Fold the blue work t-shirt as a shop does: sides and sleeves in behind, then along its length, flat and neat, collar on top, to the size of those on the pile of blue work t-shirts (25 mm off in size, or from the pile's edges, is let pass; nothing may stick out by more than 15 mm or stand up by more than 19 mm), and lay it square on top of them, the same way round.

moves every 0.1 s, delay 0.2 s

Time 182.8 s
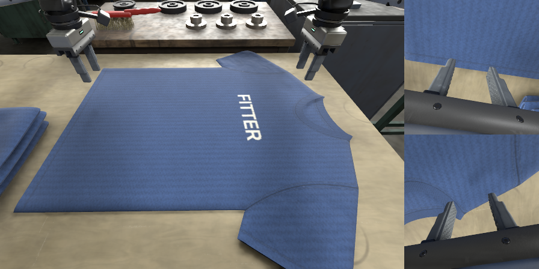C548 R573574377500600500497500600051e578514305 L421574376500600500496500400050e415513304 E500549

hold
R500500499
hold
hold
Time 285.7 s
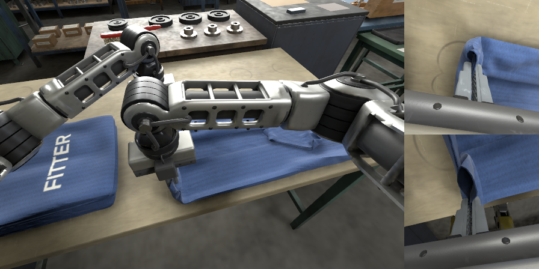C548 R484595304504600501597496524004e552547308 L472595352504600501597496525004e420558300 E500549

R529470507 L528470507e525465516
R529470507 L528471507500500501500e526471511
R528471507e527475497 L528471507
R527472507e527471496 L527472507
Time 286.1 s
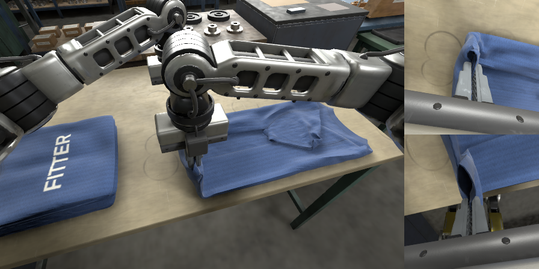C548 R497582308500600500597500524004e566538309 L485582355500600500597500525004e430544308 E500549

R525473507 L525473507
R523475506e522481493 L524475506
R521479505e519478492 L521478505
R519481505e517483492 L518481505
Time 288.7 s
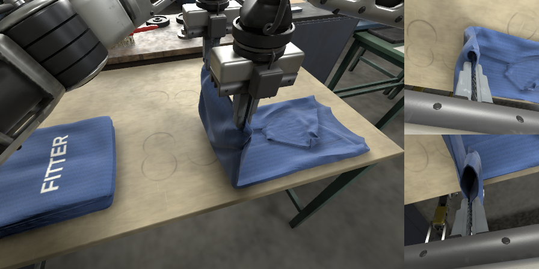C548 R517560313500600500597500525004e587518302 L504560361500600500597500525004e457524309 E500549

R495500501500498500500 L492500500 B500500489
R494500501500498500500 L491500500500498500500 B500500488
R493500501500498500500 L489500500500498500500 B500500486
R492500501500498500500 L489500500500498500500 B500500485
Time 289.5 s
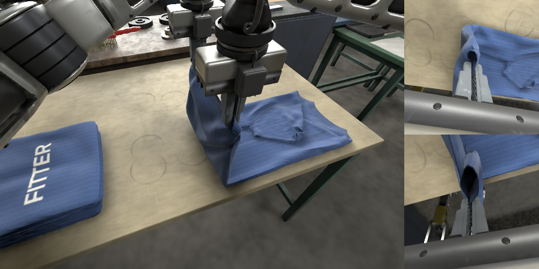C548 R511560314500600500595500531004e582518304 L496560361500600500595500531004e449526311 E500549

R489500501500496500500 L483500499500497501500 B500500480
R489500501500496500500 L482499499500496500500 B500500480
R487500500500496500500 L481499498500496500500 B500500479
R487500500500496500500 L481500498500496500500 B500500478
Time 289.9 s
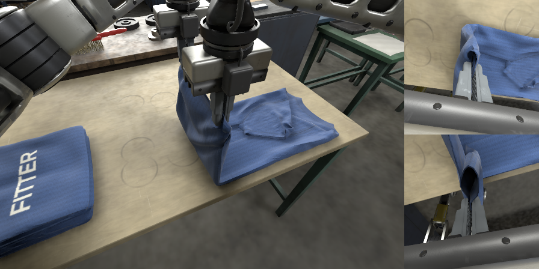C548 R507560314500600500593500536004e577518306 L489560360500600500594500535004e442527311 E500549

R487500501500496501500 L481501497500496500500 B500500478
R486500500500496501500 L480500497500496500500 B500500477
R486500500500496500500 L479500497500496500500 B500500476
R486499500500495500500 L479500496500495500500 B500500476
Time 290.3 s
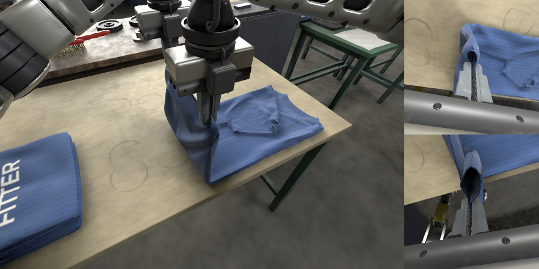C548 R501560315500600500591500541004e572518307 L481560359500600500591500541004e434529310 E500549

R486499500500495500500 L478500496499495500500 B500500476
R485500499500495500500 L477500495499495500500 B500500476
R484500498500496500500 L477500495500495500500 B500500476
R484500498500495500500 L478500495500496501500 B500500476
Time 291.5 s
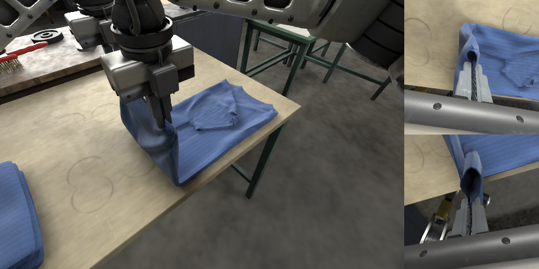C548 R481560313500600500580500560004e552517309 L452560352500600501580499560004e408533302 E500549

R486500496500496500500 L481500491500496500500 B500500479
R487500496500496500500 L482500491500496500500 B500500480
R488500496500495500500 L482500492500496500500 B500500481
R488500496500496501500 L482500492500496500500 B500500481
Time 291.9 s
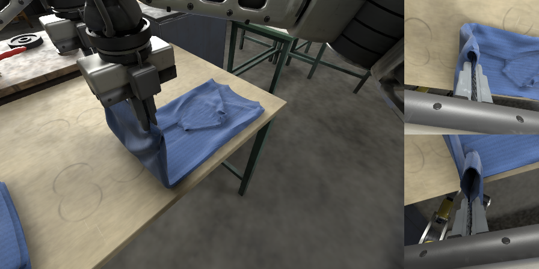C548 R475560311500600500576500565004e546516309 L443560349500600500576500565004e401534297 E500549

R488500496500496501500 L483500491500496501500 B500500482
R489500496500496500500 L485500492500496501500 B500500483
R489500496500497500500 L485500492499497500500 B500500484
R490500497500497500500 L486500492499497500500 B500500486
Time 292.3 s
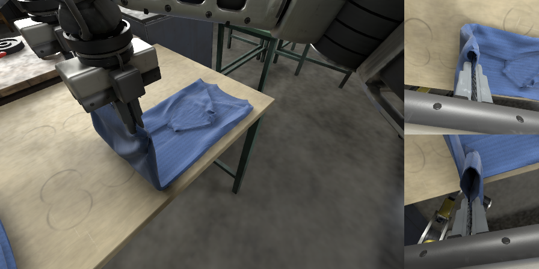C548 R470560310500600500571500570004e541516308 L435560345500600500571500570004e395535293 E500549

R491500497500497500500 L487500492500497500500 B500500487
R491500496500497500500 L488500493500497500500 B500500488
R492500496500497500500 L489500493500497500500 B500500489
R493500497500497500500 L490500494500498500500 B500500490
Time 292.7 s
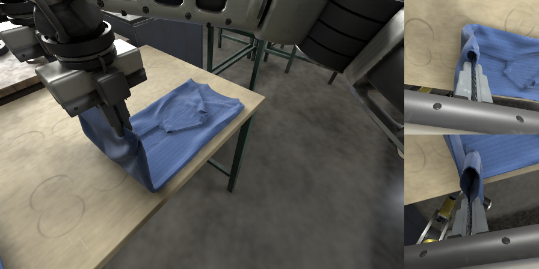C548 R465560308500600500568500574004e536516307 L429560341500600500568500574004e390535288 E500549

R494500498 L491499495500498500500 B500500491
R495500497500498500500 L492499495500498500500 B500500493
R495500497 L493500495500498500500 B500500495
R495499498500499500500 L494500496 B500500496
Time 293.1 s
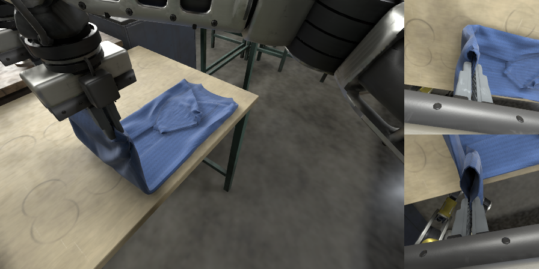C548 R462560307500600500565500576004e533516306 L424560339500600500565500576004e387535285 E500549

R497499499499499500500 L495500497500499500500 B500500497
R498500499 L497500498
R498500498500499500500 L498500498
L498500498
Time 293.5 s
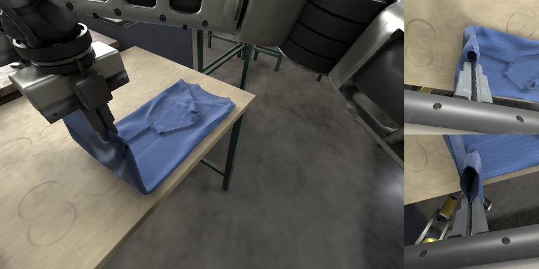C548 R460560306500600500563500578004e531516305 L422560337500600500563499578004e385535282 E500549

R499500499 L498500499500499501500
hold
hold
hold
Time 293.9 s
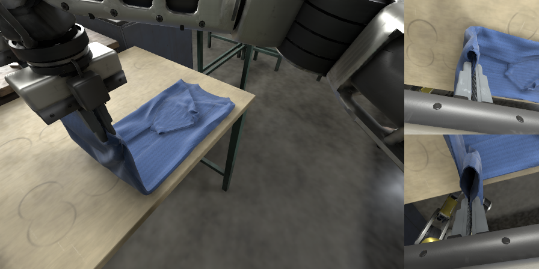C548 R459560306500600500562500578004e531516305 L421560336500600500562500578004e385535282 E500549

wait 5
R503493505500499500500e503491499 L502493504e503493504
R506486510e506483499 L504486508500499500500e504486509
R508483512499499501500e508484499 L507483511e509483511
R509483513e508490500 L510483513e510483513
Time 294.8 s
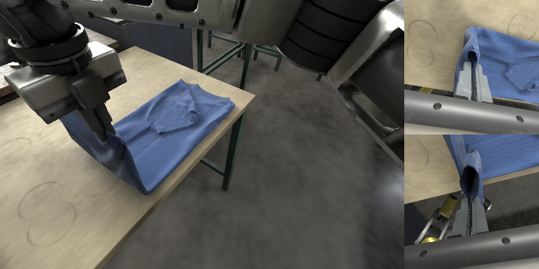C548 R460559306501600500562499578004e531514305 L421559337500600500562500578004e385534282 E500549

R511481515500500500500e505496501 L511481515e513481514
R513478517e509486498 L512478517500500500500e514479516
R514477518e511478496 L514476518e518477516
R515475520e509481496 L515475519e521475516
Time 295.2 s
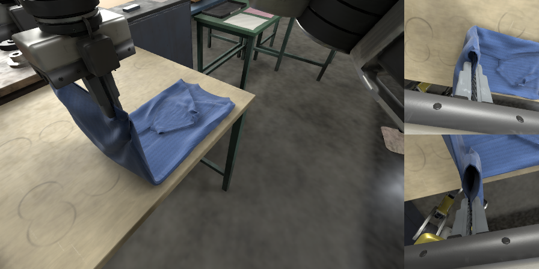C548 R464551312500600500561500579004e534509305 L425551343500600500561500579004e389526288 E500549

R516474520e507485496 L516474521e524474515
R516475521e507483495 L516475522e527475515
R516486522e508488497 L516486522e526480513
R517500522 L516501522e523487511
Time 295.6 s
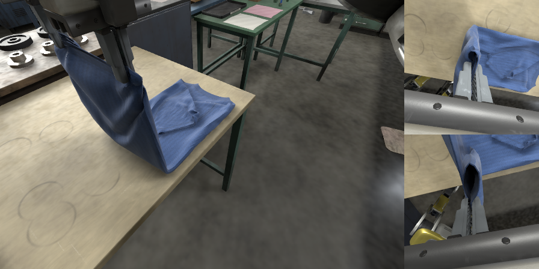C548 R470540321500600500562500579004e539501303 L431540351500600500561500579004e399515295 E500549

R516514523 L516515523e520493509
R516523522 L516523522e519500510
R515526521 L515525521e520506512
R515526520 L515525520
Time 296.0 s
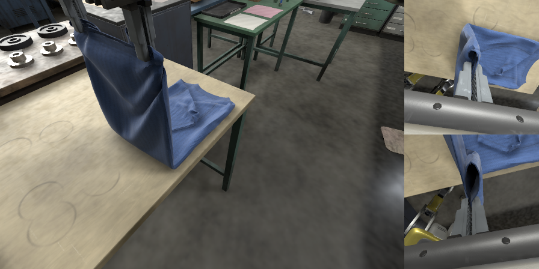C548 R478539331500600500561500579004e543500303 L439539361500600500561500579004e410509300 E500549

R514524519 L514524519
R513522517 L513522518
R511519515 L512520515
R511517514 L510517514
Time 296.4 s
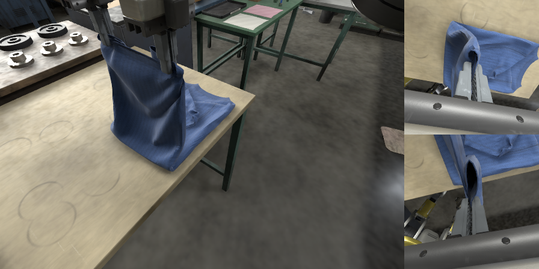C548 R484550340500600500562500579004e547506306 L445550370500600500561500579004e419513305 E500549

R509515512 L508515512
R507512510499500501500 L508512510499500501500
R504507505 L504507506
hold
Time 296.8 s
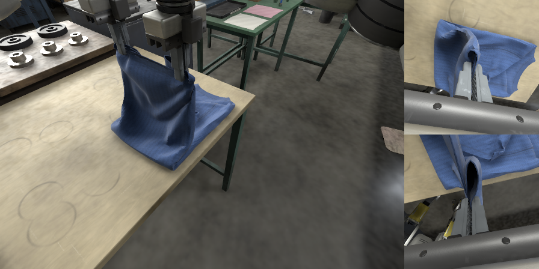C548 R489558346500600500561500579004e550510308 L450558376500600500561500579004e429516308 E500549

hold
R500499500
hold
R500500500
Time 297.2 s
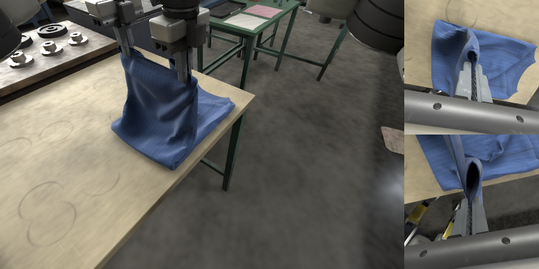C548 R490560347499600499561501579004e551512308 L451560378499600499561501579004e434517309 E500549

R498500500 L498500499 B500500498
R497500499499499500500 L496500498499499500500 B500500495
R496500499 L495500498 B500500491
R495500499500499501500 L495500498500499500500 B500500488
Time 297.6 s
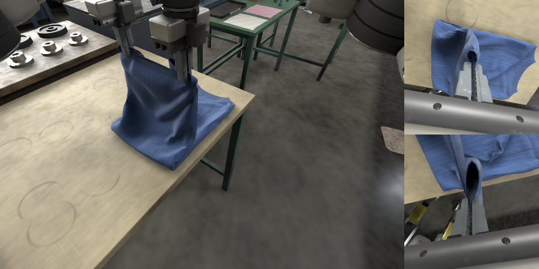C548 R490560347499600499562501579004e550512308 L451560377499600499561501579004e433517309 E500549

R494500499500498500500 L492500497 B500500485
R491500499500498500500 L489500496500498500500 B500500482
R489500499500497500500 L486500495500497500500 B500500480
R487500499500497500500 L484500494500497500500 B500500480
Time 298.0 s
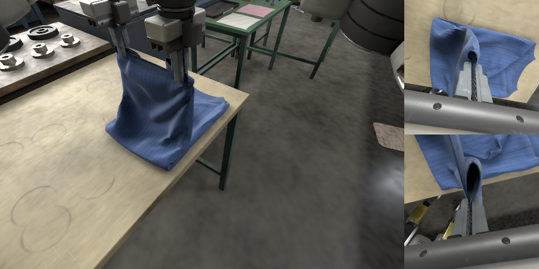C548 R488560347499600499560502580004e548512308 L448560376499600499560501580004e429517309 E500549

R485500498500497500500 L482500493500497500500 B500500479
R484500497500496500500 L480500493499496500500 B500500479
R484500497500496500500 L480500492499496500500 B500500479
R484500497500496500500 L480500491500496500500 B500500481
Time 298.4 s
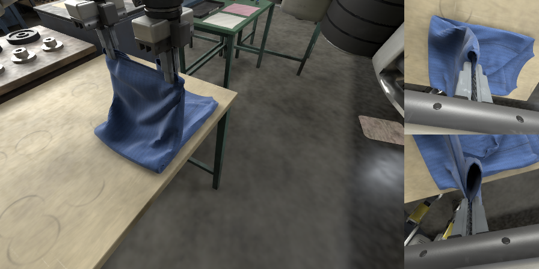C548 R482560346499600499556502583004e542512307 L441560374499600499556501583004e421517306 E500549

R484500497500496500500 L481499491500496500500 B500500483
R485500497500497500500 L482499492500496500500 B500500485
R487500497500497500500 L484500493500497500500 B500500488
R489500497500497500500 L486500493500498500500 B500500491
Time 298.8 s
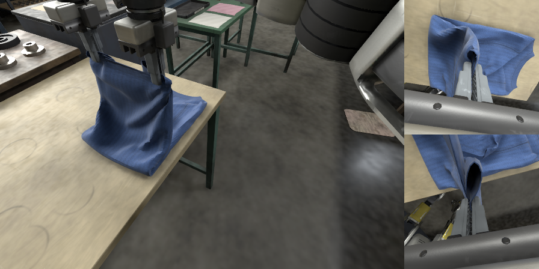C548 R475560345499600499551502586004e535513306 L432560370500600499551501586004e412518303 E500549

R490499497500498500500 L488500494499498500500 B500500495
R491499498500498501500 L490500494499498500500
R492500497500498501500 L490500494500498500500
R494500496 L493500494 B502500499
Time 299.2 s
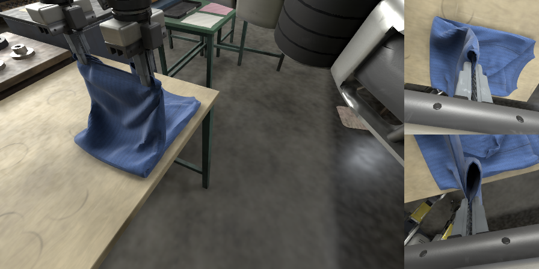C548 R470560344500600499547501588004e529513304 L426560367500600498547502588004e407518300 E500549

R497500495500499500500 L497500495 B504500498
R499500495 L499500495 B505500498
R499500494 L498500493500499501500 B506500498
R498500492 L498500491 B507500498
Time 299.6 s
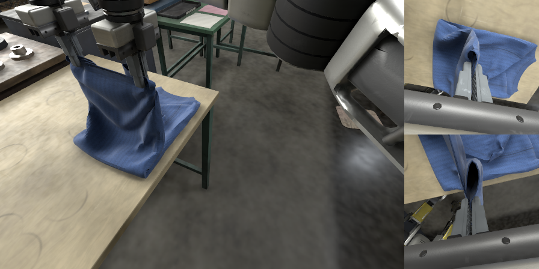C548 R467560342499600499545501589004e527513303 L423560365500600499546501589004e403518298 E500549

R499500492 L498500491 B508500498
R499500491499499500500 L498500490 B509500497
R498500489 L498500488 B511500497
R498500487 L497500487499499500500 B512500496
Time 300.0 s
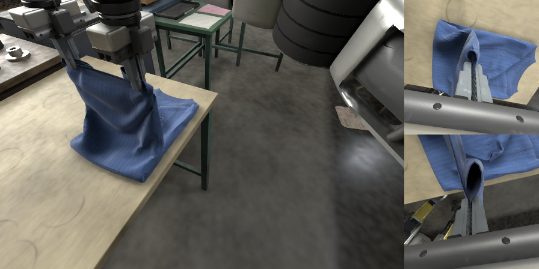C548 R466560339499600499545501589004e529512304 L422560361499600499545502589004e399519295 E500549

R498500487 L497500486 B512500496
R498500487500499500500 L497500485500499500500 B513500496
R497499485 L496500484 B514500496
R496500484 L496500484 B515500495
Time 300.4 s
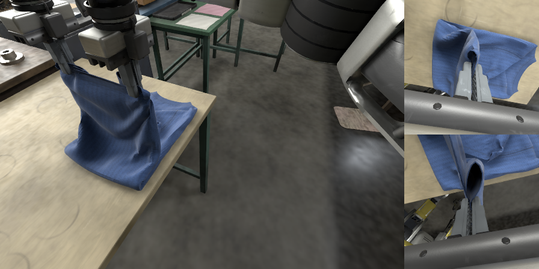C548 R465560334499600498544502590004e531512304 L421560356499600498544502590004e394519291 E500549

R497500484499499500500 L496500483499499500500 B515500495
R497500483 L496500481 B515500495
R497500482500499500500 L496500481500499500500 B516500495
R497500482 L496500481500499500500 B516500495
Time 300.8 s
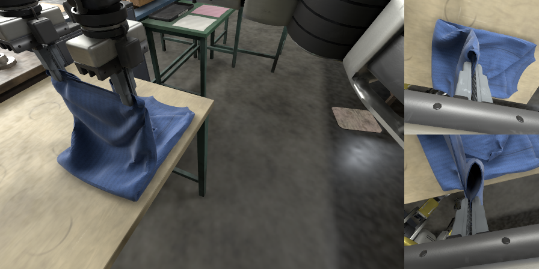C548 R464560327499600498543502590004e532511305 L419560348499600499543502590004e389520286 E500549

R497500483500499500500 L496500481 B517500494
R496500482 L496500481499499500500 B517500494
R496500482499499500500 L496500481 B517500495
R496500482499498500500 L495500480500499500500 B516500495
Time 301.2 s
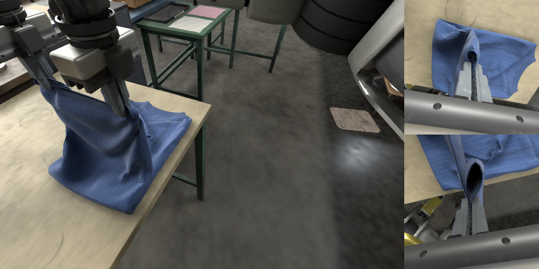C548 R462560319499600499542502591004e533510305 L418560340499600499542502591004e383521279 E500549

R496500482 L495500480 B516499495
R497500482500499500500 L496500481500499500500 B516499495
R498499483 L497500482499499500500 B516500495
R497499484500499500500 L496500482499499500500 B515500495
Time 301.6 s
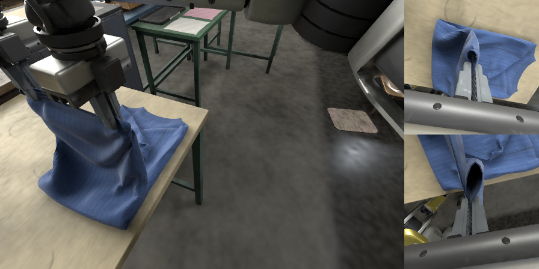C548 R461560311499600498540502592004e533509304 L416560331499600499541501591004e379522273 E500549

R496500484 L495500482 B514500495
R497500485500499500500 L496499483500499500500 B513500495
R497500486 L497500485 B513500496
R497500486499499500500 L497500485500499500500 B513500496
